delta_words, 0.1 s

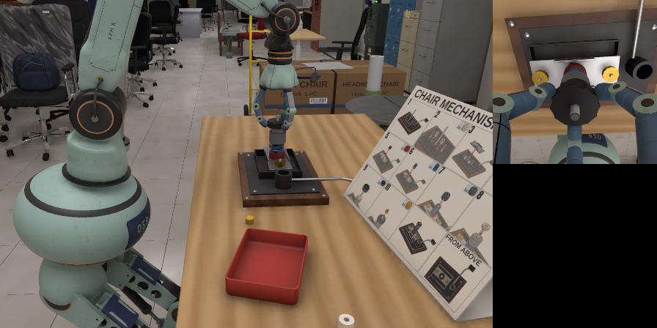R 80 315 1026, -1 100 0, -50 0 -87, 49, tips 0 -33 147, 28 17 147, -27 15 147. Base. Camera 1304, 0 39 92, 100 0 0

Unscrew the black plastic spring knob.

R right 0 ccw 30 close 18t500518494i481488492m520489491
